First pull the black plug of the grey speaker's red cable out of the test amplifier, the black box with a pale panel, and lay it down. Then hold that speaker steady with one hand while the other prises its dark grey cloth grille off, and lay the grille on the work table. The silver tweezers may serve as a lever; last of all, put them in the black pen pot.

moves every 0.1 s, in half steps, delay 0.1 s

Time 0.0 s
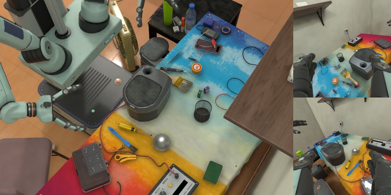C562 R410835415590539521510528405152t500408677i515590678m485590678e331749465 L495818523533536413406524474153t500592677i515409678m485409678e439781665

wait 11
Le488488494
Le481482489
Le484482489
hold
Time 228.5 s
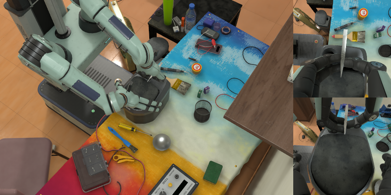C562 R472879454539574554581500442152t500381656i515618660m485619660e384766439 L487871473512597518588498452000t500513658i515491660m485490662e417772516

R505514506
hold
hold
hold
Lm500509491
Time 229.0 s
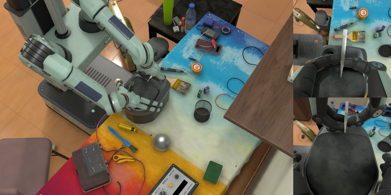C562 R473880454539574554581500442152t500381656i515618660m485619660e385767439 L487871473512597519588498452000t500513658i515491660m485490662e417772516

Rt500502502i500498501m500498501
Rt500505505i500494503m500494503
Rt500509508i500491506m500491506
Rt500511509i500489507m500489507
Rt500511509i500488508m500488508
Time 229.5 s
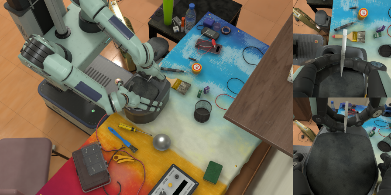C562 R473880454539574554581500442152t500387662i515611664m485612664e385767439 L487871473512597519588498452000t500513658i515491660m485491662e417772516

Rt500504504i500489508m500502498
Rt500498499i500489508
Rt500505502i500501499m500493504
Rt500509505i500499500m500489507
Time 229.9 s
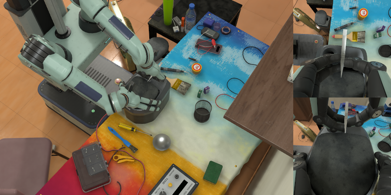C562 R473880454539574554581500442152t500389665i515602672m485612663e385767439 L487871473512597519588498452000t500513658i515491660m485491662e417772516

Rt500509505i500501498m500491506
Rt500509505i500498500
Rt500509505m500492505
Ri500497501m500491505
Rt500510506i500497502m500490506
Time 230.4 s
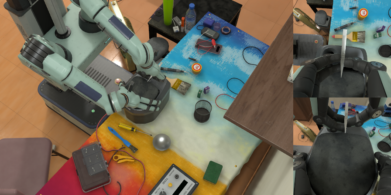C562 R472880454539574554581500442152t500391666i515602670m485611665e385767439 L487871473512597519588498452000t500513658i515491660m485491662e417772516

hold
Rt500511506i500495502m500489506 Lt500497499i500503499
Rt500512507i500494503m500488507 Lt500493497i500506498m500512489
Lt500490495i500509496m500515487
hold
Lt500488494i500511495m500516486
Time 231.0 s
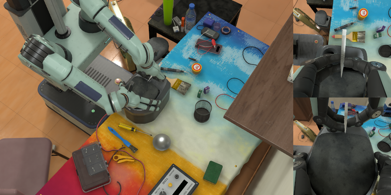C562 R472880454539574554581500442152t500392666i515601671m485610665e385767439 L487871473512597519588498452000t500512658i515491660m485492661e417772516

L499490498495500504500i500512495
L499490498492500503500
L498488501491500505500
L497486500492500506500
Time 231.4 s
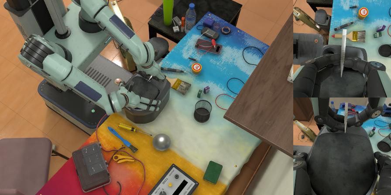C562 R472880454539574554581500442152t500392666i515601671m485610665e385767439 L487871473511598516588498452000t500512659i515491661m485494660e418770518

L500488500494500505500
hold
hold
hold
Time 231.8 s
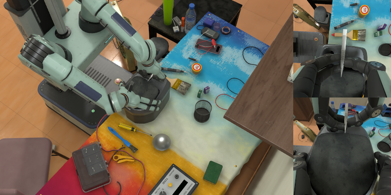C562 R472879454539574554581500442152t500392666i515601671m485610665e384767439 L487870473510599514588498452000t500512659i515491661m485494660e419770518

R500500500
hold
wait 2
R500500500
hold
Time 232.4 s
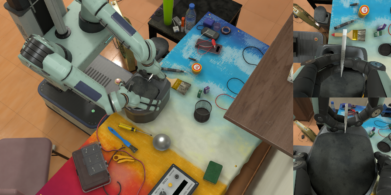C562 R473879454539574554581500442152t500392666i515601671m485610666e384767439 L487870473509599514588498452000t500512659i515491661m485494660e419769519

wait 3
Rt500506503i500497501m500495503 L498496501495500504500
R498498501t500500499i500500501m500500501 L498500501492500506500
R497490500497500502500t500499500i500501500m500501500 L500504503489502509500m500513489
R495476494492500506500t500499499i500501499m500500499 L501506502487502510500
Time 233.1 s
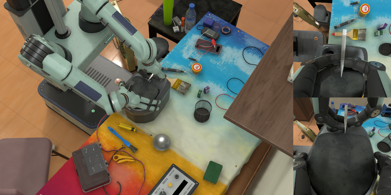C562 R472878454538575554581500442152t500391666i515601671m485611665e384766440 L487871473506599510588499452000t500512659i515491661m485495660e421768520

R489454486487500510500i500502498m500501498 L501506502483500511500
R483438478483500513500t500496496i500507494m500503496 L498504501481500512500
R476436468475500517500t500494495i500511493m500506496 L500502503483500513500
R472446461472500519500t500495496m500503498 L500502503484500512500
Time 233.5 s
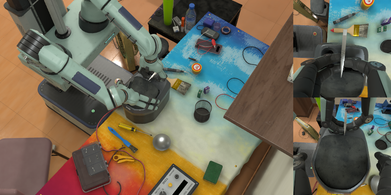C562 R469869450533582546581500442152t500389664i515605668m485612663e380759448 L487873473500600500588500452000t500512659i515491661m485496659e427765525

R470456458473500521500i500506496m500501500 L500502503487500510500
R469464456473500521500 L500500500489500506500
R470472458475500520500 L500498500494500505500i500512494m500511491
R472476464478500517500
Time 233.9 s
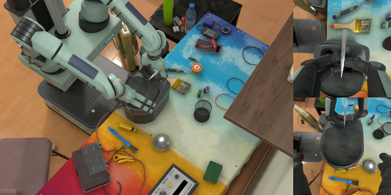C562 R463861440521593529581500441152t500385661i515613663m485614663e377754455 L487874473494600493587501452000t500512659i515491661m485496659e430763528

R479484473483500513500
R487490483488494507500
R494496492489462499500
R498498497489428489500
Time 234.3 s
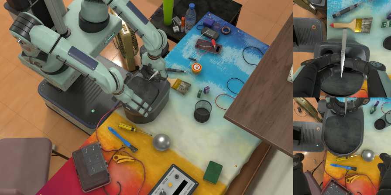C562 R459858435514597519583499445152t500385661i515613663m485614663e376753456 L487874473493599492588502452000t500512659i515491661m485496659e431763528

R500500500488412484500
R500500500488410484500
R500500503488410484500
R500500503489410483500
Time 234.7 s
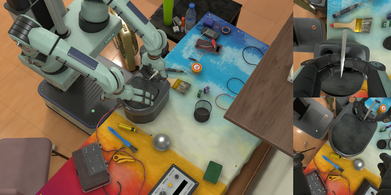C562 R459858435513597518599486505152t500385661i515612663m485614663e375754453 L487874473493599492588502452000t500512659i515491661m485496659e431763528

R498498501488410481500
R500498500487410483500
R500500500488412484500
R500500500488414484500
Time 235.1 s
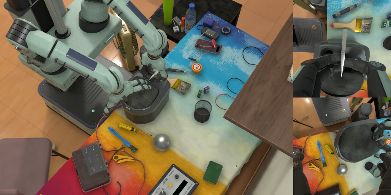C562 R459858435513597518566478571152t500385661i515612663m485614663e373755450 L487874473493599492588502452000t500512659i515491661m485496659e431763528

R499500498489414483500
R500498500489414483500
R500500500488414484500
R500500500488412484500
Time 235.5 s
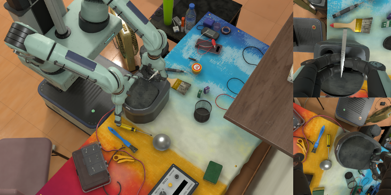C562 R459858435513597518516479597152t500385661i515612663m485614663e371756448 L487874473493599492588502452000t500512659i515491661m485496659e431763528

R498500501488412484500 Li500513493m500510491
R500498500488414484500
R500498500490428487500e499502496
R500500500494454492500
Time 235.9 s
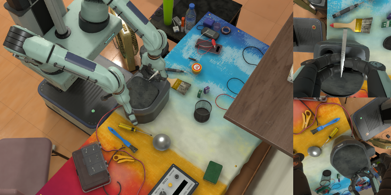C562 R459858435513598518449491586152t500385661i515612663m485614663e370757445 L487874473493599492588502452000t500512659i515491661m485496659e431763528

R501500502496474495500
R498500501498482497500
R498500501499482496500
R498500501498480497500
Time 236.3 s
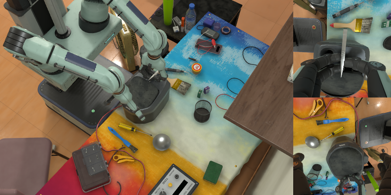C562 R459858435513597518436494577152t500385661i515612663m485614663e370758445 L487874473493599492588502452000t500512659i515491661m485496659e431763528

R500500500498480497500e491510482
R501500502498480497500e485520464
R499500498498480497500e480528455
R500500500498480497500e481532452 Lt500488493m500509492
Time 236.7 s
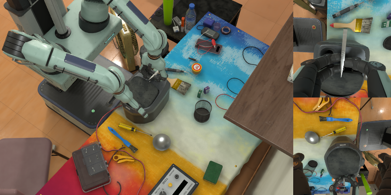C562 R459858435512597518425497566152t500385661i515612663m485614663e368761439 L487874473493599492588502452000t500512659i515491661m485496659e431763528

R502500503498482497500e482534453
R511502514498490497500
R522506531497496500500
R538510556497500502500
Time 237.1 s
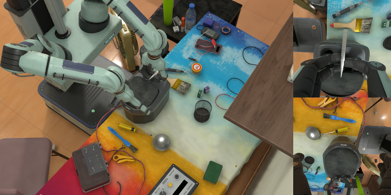C562 R460858437513598518419500558152t500385661i515612663m485614663e367766433 L487874473494600492588502452000t500512659i515491661m485495659e431763528

R551514572495500504500e557512502
R556516576495500504500
R553514572495500504500
R540510558
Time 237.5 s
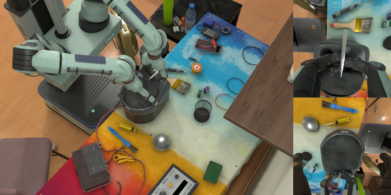C562 R471861451510598515419499558152t500385661i515612663m485614663e380768434 L487874473494600492588502452000t500512659i515491661m485495659e431763528

R525506539496500501500
R512504516
hold
hold
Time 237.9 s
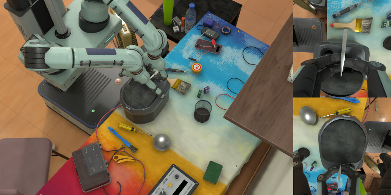C562 R475863458509599512419500558152t500385661i515612663m485614663e385769436 L487874473493599492588502452000t500512659i515491661m485495659e431763528

R498498501
hold
hold
R501512502t500503503i500498502m500499500
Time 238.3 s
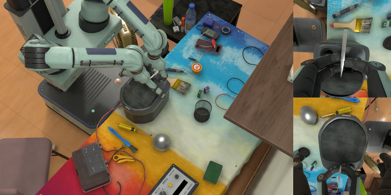C562 R475863458509599512419500558152t500385661i515612663m485614663e385769436 L487874473493599492588502452000t500512659i515491661m485495659e431763528

R501522504500500503500t500507506i500494505m500495503 L500498500
R502528506498500504500t500510508i500491507m500492505 L500500500
R505528506495500504500t500511508i500489508m500490507
R504528505495500504500t500512508i500488508m500489508 Li500513492m500508493
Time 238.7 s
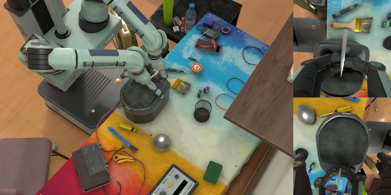C562 R476868459507599511419499558152t500394668i515605669m485607667e388771436 L487874473493599492588502452000t500512659i515492660m485496659e431763528

R502524506t500512507i500488507m500489508
R501514504t500506503i500494503m500489507
Rt500504502i500495503m500495503
Ri500497502m500495503
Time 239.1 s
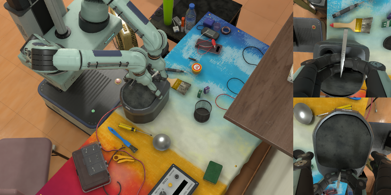C562 R476871460506599510419499558152t500405674i515594676m485595675e390772436 L487874473493599492588502452000t500512659i515492660m485495659e431763528

Rm500497502
Rt500499500i500501500m500501500
Rt500502501i500497501m500497501
Rt500501501i500499501m500499501
Rm500498501
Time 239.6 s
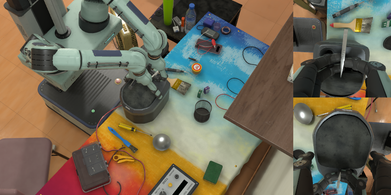C562 R476871460506599510419499558152t500406676i515592677m485593677e390772436 L487874473493599492588502452000t500512659i515492660m485495659e431763528

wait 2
Rt500503501i500497501m500497501 Lm500508494
R498498501t500506501i500493501m500494501
Rt500509500i500490500m500491500
Rt500510500i500492500m500490500
R500500500t500502502i500498502m500499501
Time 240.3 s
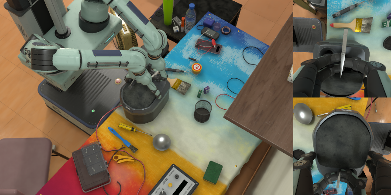C562 R476871460506599510419499558150t500413676i515587678m485584678e390772436 L487874473493599492588502452000t500512659i515492660m485495659e431763528

Rt500509505i500492504m500496503
Rt500517507i500485506m500489505
Rt500519505i500483505m500486504
Rt500519504i500483504m500486503
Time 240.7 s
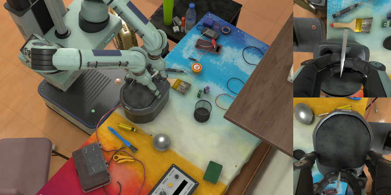C562 R476871460506599510419499558146t500416679i515586679m485582680e390772436 L487874473493599492588502452000t500512659i515492660m485495659e431763528

hold
Ri500484504
Ri500484503m500488502
Rt500516502i500484503m500488502
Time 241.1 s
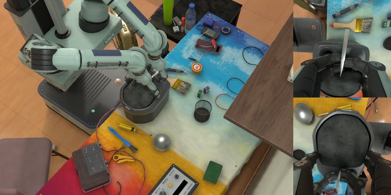C562 R476871460506599510419499558138t500420680i515582680m485579681e390772436 L487875473494600493588502452000t500512659i515492659m485494660e431763527

Rt500516502i500486502
Rt500517501i500488501m500491501
R498506501t500514502i500492501m500493501 L500496500
R497502502t500502501i500502500m500503500
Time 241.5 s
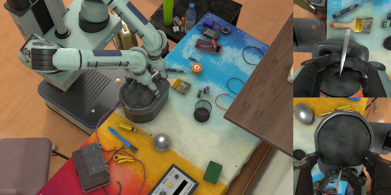C562 R476870460505599511419498558131t500422679i515577680m485574681e390772436 L487875473494600493587502452000t500512659i515492659m485494660e431763527

R497500502t500489498i500512498m500515497
R498496501t500486497i500516497m500518496
R498494501502500499500t500484495m500518495
R501492502506502495500t500491497m500509497
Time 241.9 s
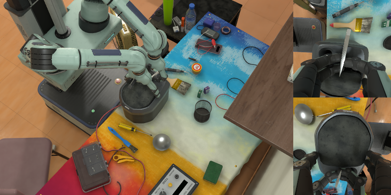C562 R476869460506599510419498558152t500412677i515589678m485588678e389771436 L487874473493599492587502452000t500511659i515492659m485495659e431763528

R501494502514504492500t500497499m500503499 L500498500
R500496500520504487500m500499500 L500498497
R500496500525504483500 L505498494500500500500
R501494502528504484500 L508498491502500499500
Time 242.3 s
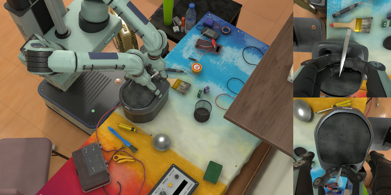C562 R476868460513597521420498560152t500406675i515592677m485593677e383773431 L488874473493599492588502452000t500511659i515493659m485495659e431763527

R501494502529504482500 L511498489503500498500
R501494502531506481500 L513496487505500496500
R501494502528506481500 L514496489505500496500
R501496502527504482500 L514494489505500496500t500488492i500511494
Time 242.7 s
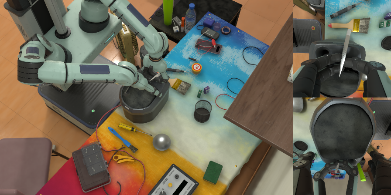C562 R477867461526588539422495562152t500406675i515592677m485592677e374777423 L490874471496600495587502452000t500511659i515493659m485495659e431766524

R501498502522504486500 L511494491505500496500
R502498499515504491500e476536466 L506492495505498496500
R500498500511502494500
hold
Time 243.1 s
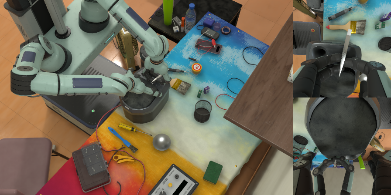C562 R478866462535580549423494564152t500406675i515592677m485592677e369784416 L492873469498600499588501452000t500511659i515493659m485495659e430768522

hold
hold
hold
L498498501500502500500i500510496m500508495
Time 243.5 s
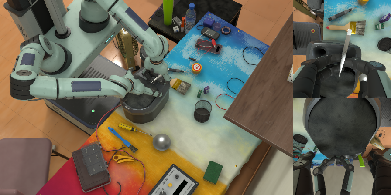C562 R478866461535579551423493564152t500406675i515592677m485592677e369785416 L492873469498600499588501452000t500511659i515493659m485495659e430768522

L495502504t500489493m500507495
L491502505498506501500t500490494i500509497
L488500507498508501500m500505496
L486498508500510500500
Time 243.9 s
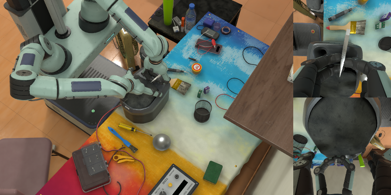C562 R478866462535579551423493564152t500406675i515592677m485592677e369785416 L491874470498600499586501449000t500511659i515492660m485496659e430767523

L483498508500512500500t500491494m500504497
R500498500 L486498508500512500500
L488496507498510501500
L489494506498508501500
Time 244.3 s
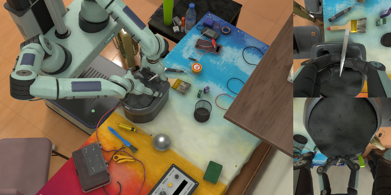C562 R478866461535579551423493564152t500406675i515592677m485592677e369785416 L488874472499600499582500442000t500511659i515492660m485496659e428765524

L492492503500506500500
L496490501
hold
hold
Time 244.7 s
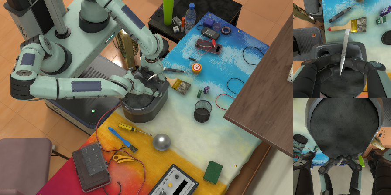C562 R478866461535579551423493564152t500406675i515592677m485592677e369785416 L487873472499600500580501440000t500511659i515492660m485495660e427765525

hold
L500496500
L500500500
L500502500500500500500
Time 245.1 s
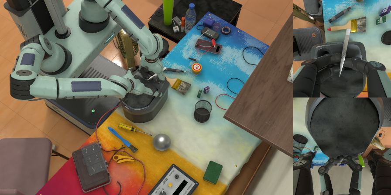C562 R478866461535579551423493564152t500406675i515592677m485592677e369785416 L487873472499600499580500440000t500511659i515492660m485495660e427765525

L500504500502500499500
L498504501503500498500
L498506501503500498500t500494496i500506497m500502498
L500506500503500498500
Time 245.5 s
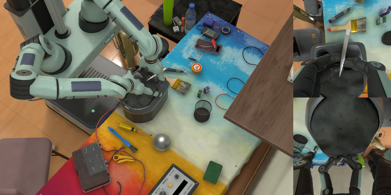C562 R478866461535579551423493564152t500406675i515592677m485592677e369785416 L487874472501600501580500440000t500511659i515492660m485495659e426766523

L500504500503500498500
hold
hold
L500500500
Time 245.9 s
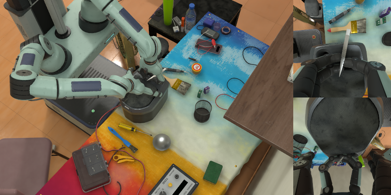C562 R478866462535579551423493564152t500406675i515592677m485592677e369785416 L487875472502600503580500440000t500511658i515492660m485495659e425766523

hold
hold
hold
R498500501
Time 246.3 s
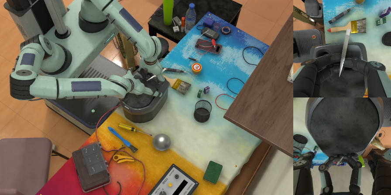C562 R478866461535579551423493564152t500406675i515592677m485592677e369785416 L487875472502600503580500440000t500511658i515492660m485495659e425766523

R493504510 L500498500
R489508519 L500496500
R486508521
R483508518
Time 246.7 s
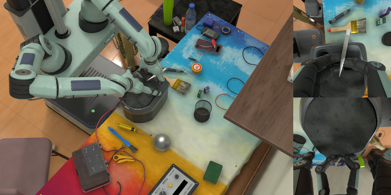C562 R476867465535579551423493564152t500406675i515592677m485592677e368784416 L487874472502600503580500440000t500511658i515492660m485495659e425766523

R486508511
R491510505
R497508502
R497506502
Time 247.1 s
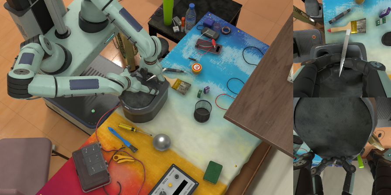C562 R474869466535579551423493564152t500406675i515592677m485592677e367784416 L487874472502600503580500440000t500511658i515492660m485495659e425766523

R497504502
R497502502 Li500507496m500502499
hold
R498500501
